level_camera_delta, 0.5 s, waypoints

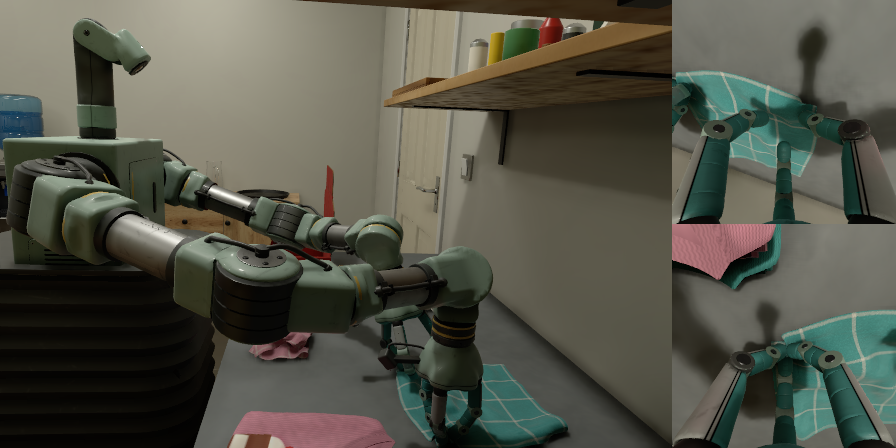R 176 428 598, 1 100 1, 50 -1 87, 1, tips 0 -5 147, 8 7 147, -8 7 146. L 161 413 767, 31 93 -22, -63 37 69, 40, tips 0 28 147, 24 -14 147, -24 -14 146. Base. Camera 443, 1 20 98, 100 -4 0

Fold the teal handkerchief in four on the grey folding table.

R500504498499500500509t500517490i480485485m519487486 L502504500500500500500i500500500m500500500 B500500500
